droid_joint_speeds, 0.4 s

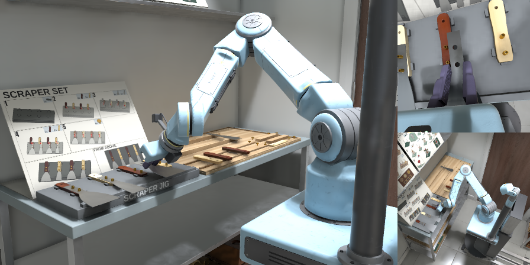R joints 28 54 63 134 71 -74 145, 536 122 61, 71 0 -71, 1 -100 0, 20. Torso joints 522. Base. Camera -248 843 363, 64 -74 -20, -76 -65 0

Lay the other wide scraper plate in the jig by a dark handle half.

[-0.14, 0.06, -0.05, -0.11, 0.02, 0.01, -0.03, 0.99, 0.000, 0.000, 0.000, 0.000]
